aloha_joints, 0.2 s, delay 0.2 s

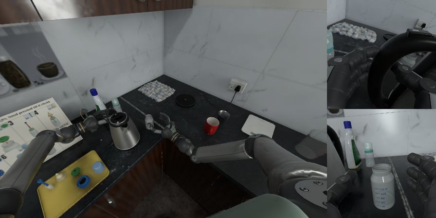R joints 45 43 -101 86 55 0 151, 653 -131 115, 86 49 12, 49 -87 0, 79, tips 0 -49 145, 23 48 147, 0 48 147, -23 48 147. L joints 46 28 -36 48 -50 35 124, 747 134 155, 46 -88 -8, -86 -47 22, 26, tips 0 22 144, 23 -13 146, 0 -21 147, -23 -26 148. Torso joints 779. Base. Head -17 42. Camera 138 -24 692, 71 -22 -67, -29 -96 0
[0.811, 0.496, -0.628, 0.845, -0.871, 0.610, 2.158, 0.20, 0.000, 0.022, 0.144, 0.023, -0.013, 0.146, 0.000, -0.021, 0.147, -0.023, -0.026, 0.148, 0.779, 0.744, -1.759, 1.493, 0.968, -0.005, 2.640, 0.63, 0.000, -0.049, 0.145, 0.023, 0.048, 0.147, 0.000, 0.048, 0.147, -0.023, 0.048, 0.147, 0.779, 0.000, 0.000, 0.000, -0.295, 0.734]

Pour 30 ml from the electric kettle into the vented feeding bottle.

[0.821, 0.485, -0.642, 0.801, -0.881, 0.634, 2.169, 0.08, 0.000, -0.012, 0.126, 0.023, -0.006, 0.144, 0.000, 0.000, 0.139, -0.023, 0.005, 0.136, 0.778, 0.744, -1.759, 1.494, 0.970, -0.005, 2.639, 0.63, 0.000, -0.050, 0.145, 0.023, 0.048, 0.147, 0.000, 0.048, 0.147, -0.023, 0.048, 0.147, 0.780, 0.000, 0.000, 0.000, -0.293, 0.733]
